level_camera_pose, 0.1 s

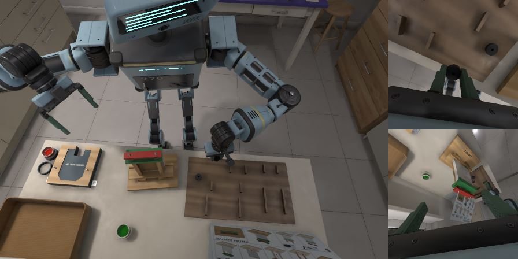R -355 586 389, 47 83 -30, 53 1 85, 110. L 110 886 383, 0 100 0, -98 0 -19, 27. Base. Camera 973, 1 86 51, 100 -1 0
R411647347547583470553501585110 L527722346500600500402500481027 B500500500

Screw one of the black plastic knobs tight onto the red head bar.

L521707346500600501405500468020
